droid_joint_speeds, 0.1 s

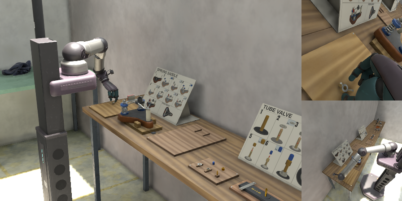R joints -41 93 31 42 115 -82 -32, 481 387 34, 0 0 -100, 32 -95 0, 17, tips 15 24 124, 15 67 126, 6 44 74, -10 41 66, -21 39 60. Torso joints 892. Base. Camera -670 -1841 867, 52 79 -32, 83 -55 -1

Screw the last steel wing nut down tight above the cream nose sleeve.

[-0.01, 0.07, -0.01, -0.04, -0.02, 0.04, 0.01, 0.88, 0.001, 0.009, 0.000, 0.000, -0.015, 0.001, 0.000, 0.000, 0.000, 0.000, 0.000, 0.000, 0.000, 0.000, 0.000, 0.000, 0.000, 0.000, 0.00]
